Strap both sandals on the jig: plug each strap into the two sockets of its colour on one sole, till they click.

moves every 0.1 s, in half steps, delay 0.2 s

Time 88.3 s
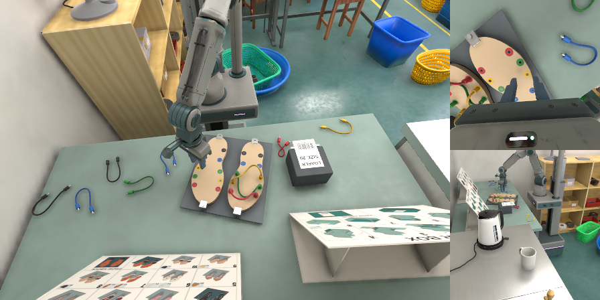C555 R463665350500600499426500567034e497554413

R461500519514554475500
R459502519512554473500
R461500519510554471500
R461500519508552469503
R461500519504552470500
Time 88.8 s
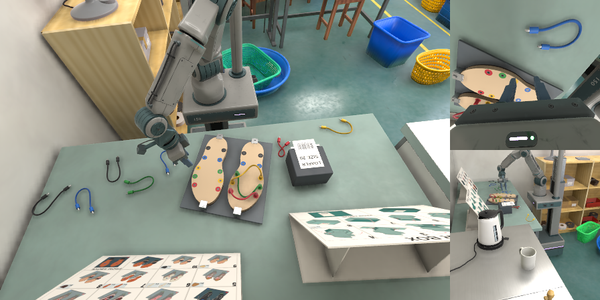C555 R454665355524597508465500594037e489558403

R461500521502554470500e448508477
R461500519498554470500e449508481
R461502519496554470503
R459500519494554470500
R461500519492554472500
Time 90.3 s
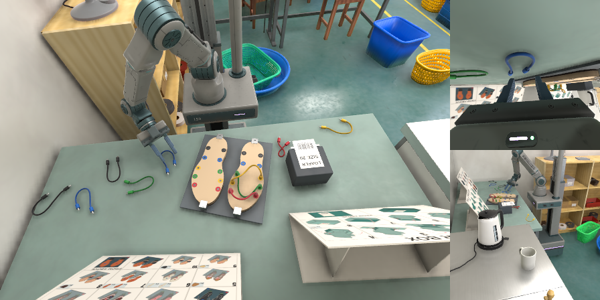C555 R436672363551558437578500562043e455565391

R500500500
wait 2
R500502500500500502494
R502504500
R506508498
R506510498
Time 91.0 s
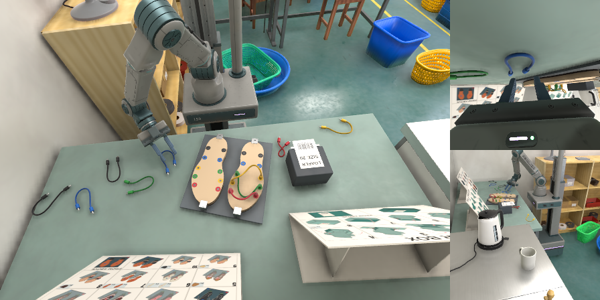C555 R436672363550559436578500562037e456565391

R506510498502500500487
R504508500
R506508500500502500500
R506510498
R504510498500502502500
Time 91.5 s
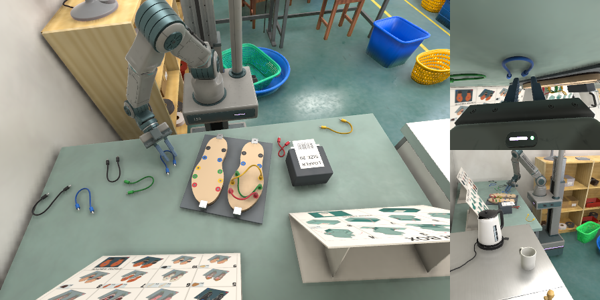C555 R437674362550559437578500562024e456566390

R504510498
R506508500
R506508498
R504508498
R502510496
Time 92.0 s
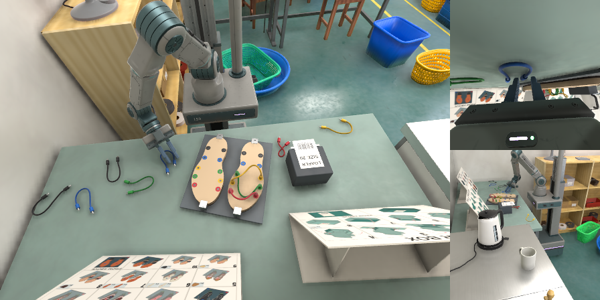C555 R438676362549560436579501561024e456567389

R502510496
R502510496
R500500500
hold
hold
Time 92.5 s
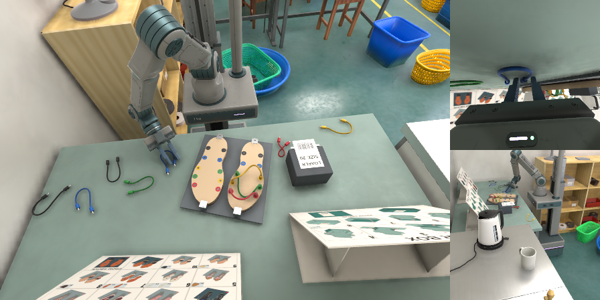C555 R439678361549559436579501561024e456569387

hold
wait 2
R487500491
R479498483
R481498485
R492500493500500500476
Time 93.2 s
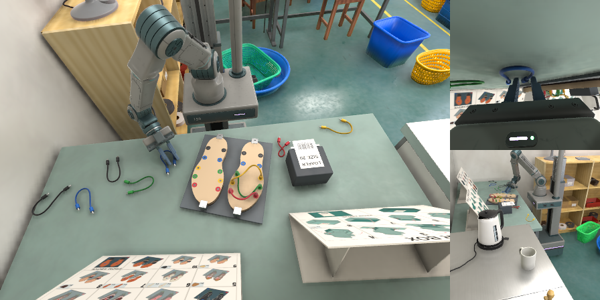C555 R437678360549560436579501561024e456569387

hold
hold
hold
hold
hold
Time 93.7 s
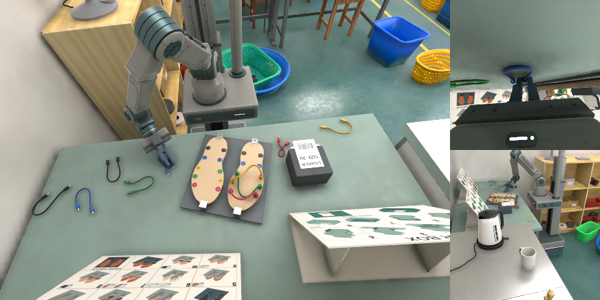C555 R436678359549559436579500561010e455569387

hold
R500494500504498502500
R500486498506494502500
R500470496506486506500
R496460494509482507500
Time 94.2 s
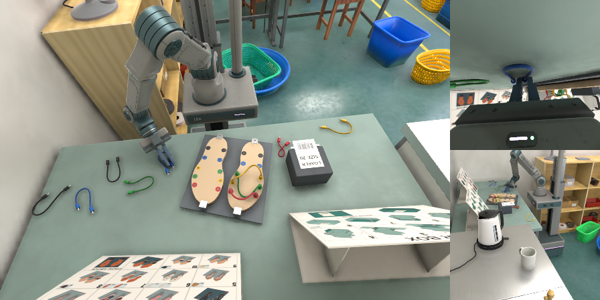C555 R436677359549561438579500562010e455569387

R497446492511476511500
R495434490515472515500e541462541
R495420488515464519500e545462545
R495410486517460521500e543466545
R497404484516456525500e539470546
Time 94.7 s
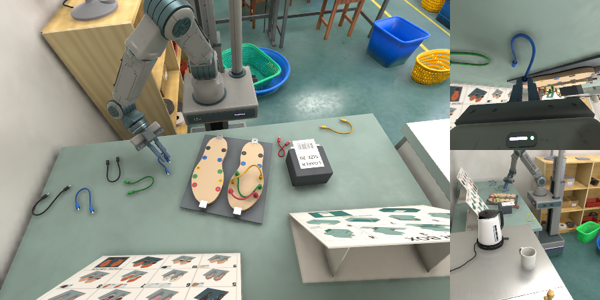C555 R435664357554571454565500576010e462561395

R499400482516452527500
R504406476512452529500
R508414469510452531500
R519424461508452532500
R527436452506452532500
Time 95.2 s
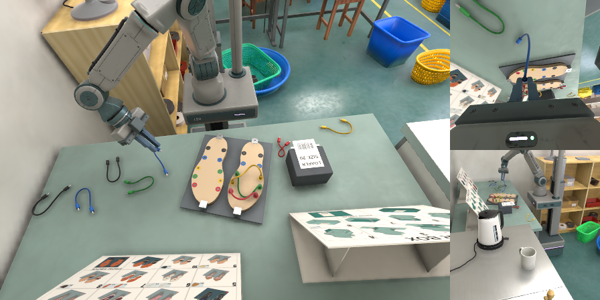C555 R434641352547587484531500595010e472554406

R537454446502452532500
R542472441500452532500e543514485
R550492441496452532500e549516483
R554510440494452530500
R559526450492452531500
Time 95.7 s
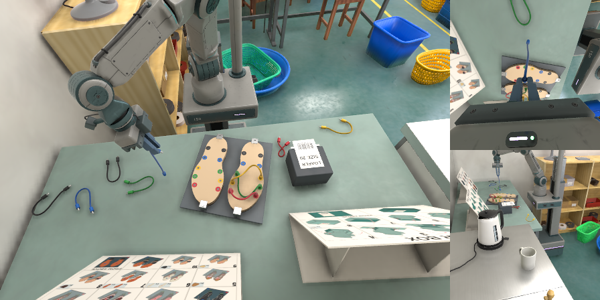C555 R442628339523597503489500599010e480554406

R562534462488452531500
R565544480486452529500
R568550494482452527500
R571554509482454527500
R574554521480454525500
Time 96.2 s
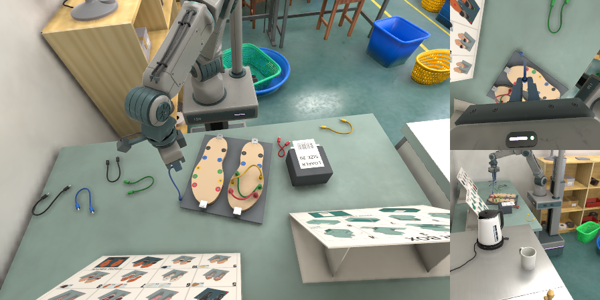C555 R457636330496600498449500586010e493556407

R576550535477454524500
R579548543475454522500
R581546547473454520500e515480581
R581546547475456516500e519488571
R577544545477460514500
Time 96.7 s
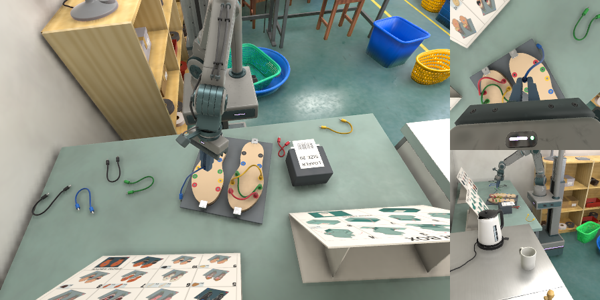C555 R476649337481595474419500559010e500550425

R571542544479464509500
R565538538480470507500
R558534534484476505500
R550528529488482503500
R542524525490486503500
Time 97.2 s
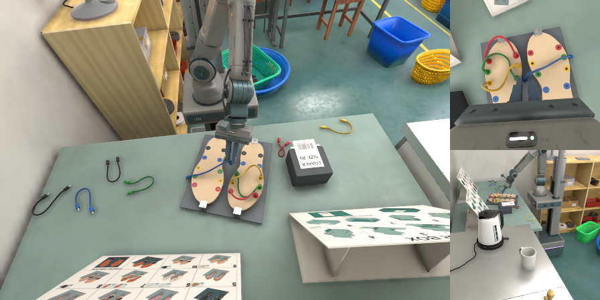C555 R494659347484586451405500531010e506549440

R529518520
R523512515498496500500
R515508509
R510506505
hold
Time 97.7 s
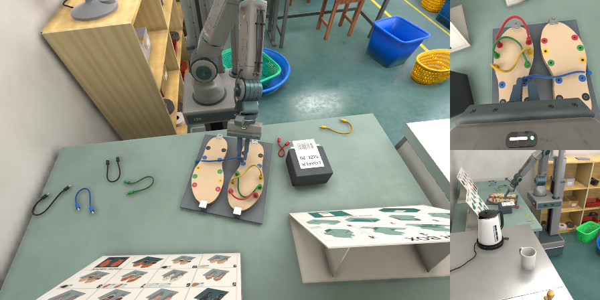C555 R503664352487582445403500522010e512552445

hold
hold
hold
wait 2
R498502500498500500500
R496504502494500502500
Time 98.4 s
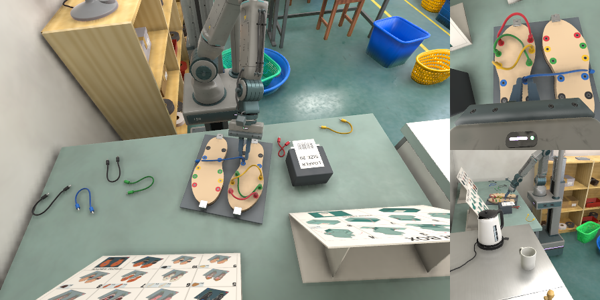C555 R504665353487583445403500522010e513552445

R496508502492500503500
R498508502
R500510500
R500512500
R500512500
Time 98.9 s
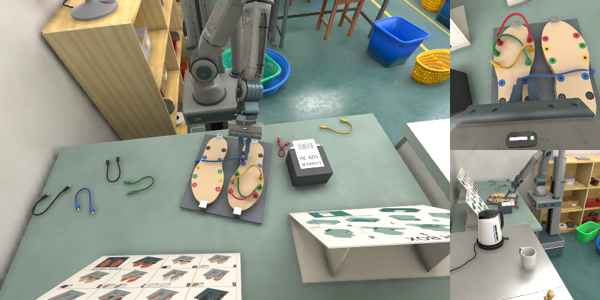C555 R503666353486580442403500522010e516554446

R500512500
R500512500
R498516502
R498518502
R498520502
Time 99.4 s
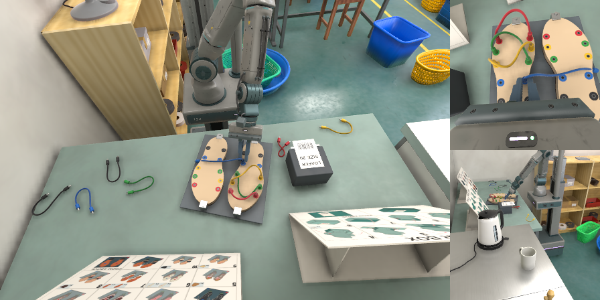C555 R503668353487580441403500522010e518555444

R498522502
R498524502
R498528502
R498532502
R498538502
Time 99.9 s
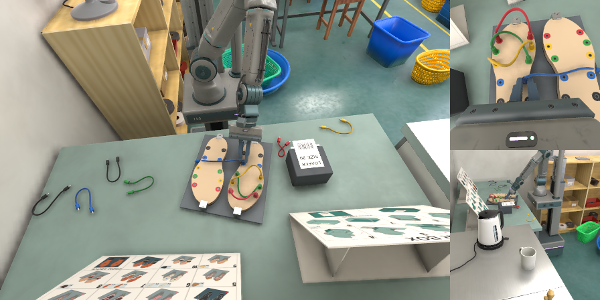C555 R503670353487578439402501522010e520556443

R500502496502500500500
hold
hold
hold
R500500498
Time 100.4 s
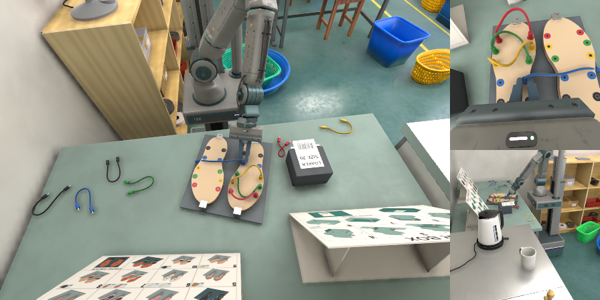C555 R504670353487579440402500522010e520556444

hold
R500500500500500500500
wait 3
R500500500500500500512
hold
hold
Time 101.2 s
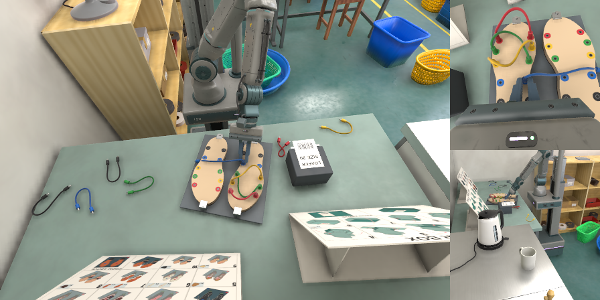C555 R504670353487579440403501522013e520556444

hold
R500498500
R500490504
R501480508500498500500
R499470512504494500500
R495468508510484499500
R488474499518472499500
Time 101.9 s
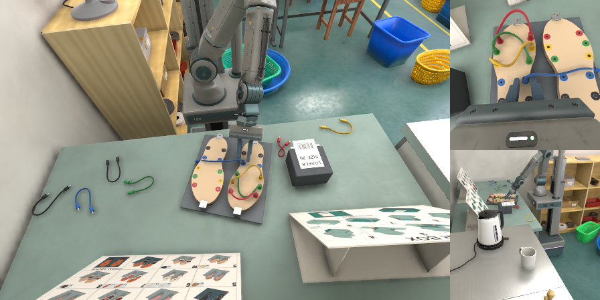C555 R504668353487579440402501522022e518555446

R481484491522466499503
R479490489520468499500
R483492489518472501500
R485494491516474501500
R483494489518472503500e454498473
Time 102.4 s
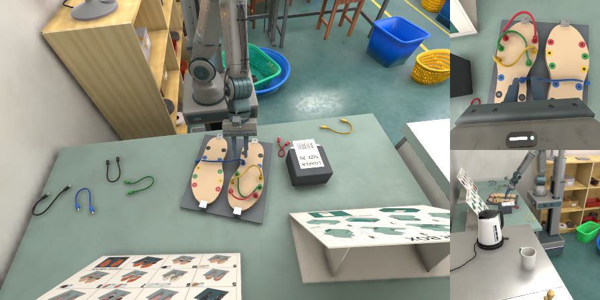C555 R501663353500587450400500500025e494545440

R479494487522464505500
R479494483526456506503
R475496480529452508500
R473496482531450512500
R473496482529450516500
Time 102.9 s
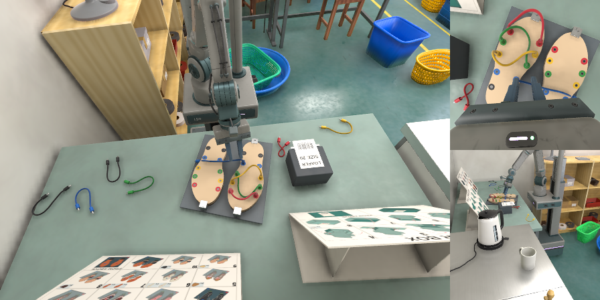C555 R496661350508594468404499472029e482545432

R471496482527450518500
R471496482525450520500
R473496482524450523504
R473496482522450525500
R473496482520450527500
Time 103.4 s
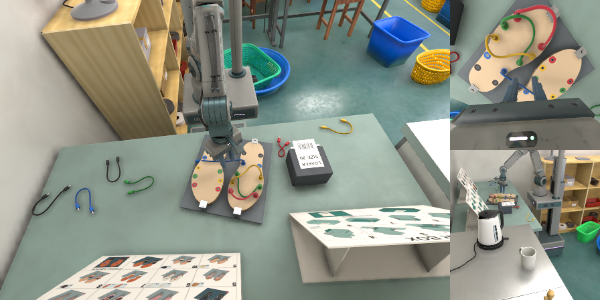C555 R489660346504600495425500434028e485549419

R473496482516452527500
R473496482514452529503
R473496482512452531500e531518482
R473496482510450531500e533516490
R475496482506450532500
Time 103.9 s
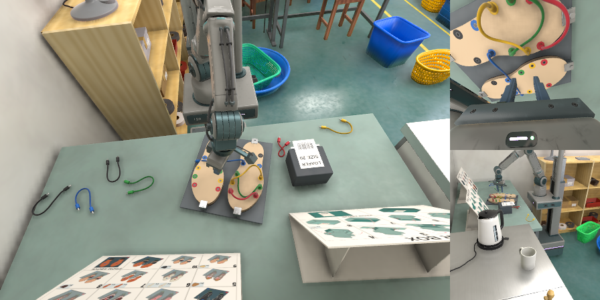C555 R483659341480598509459499409035e490554410

R473496482502450532500
R473498482500450534500
R475502484498452534503
R479508487496452532500
R481516491492452531500
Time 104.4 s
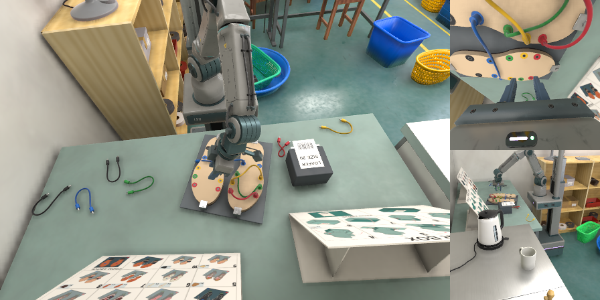C555 R476658336452587499502499400035e497557410

R486522493490452531500
R490524495490458527500
R494520496491468519500
R496514498493480512500
R498506498496490506500
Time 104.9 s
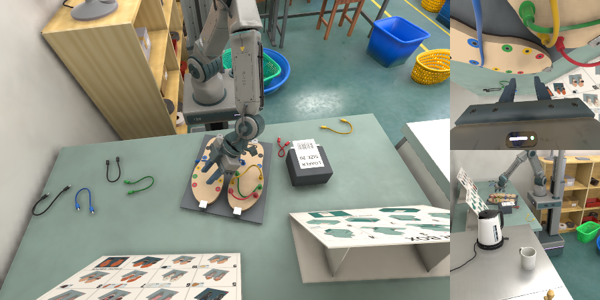C555 R472662334436571471542500409038e505558413

hold
hold
hold
hold
R502498500502508498500
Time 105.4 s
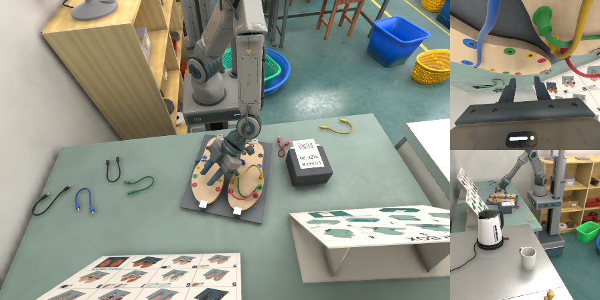C555 R471663333436567463550500413038e508559415

R504496500502518496500
R510492499503532492500
R514488501505544488500
R518486501505554484500
R518488501505556484500
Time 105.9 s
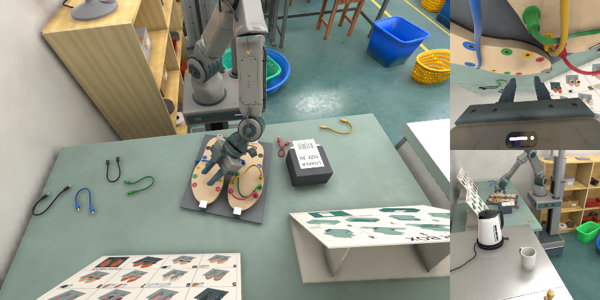C555 R472663333434569471540499408038e507559412

R520488501503558484500
R520486501501558482500
R520486501499558482500
R518486501497558482500
R518486501497558484500e494516474
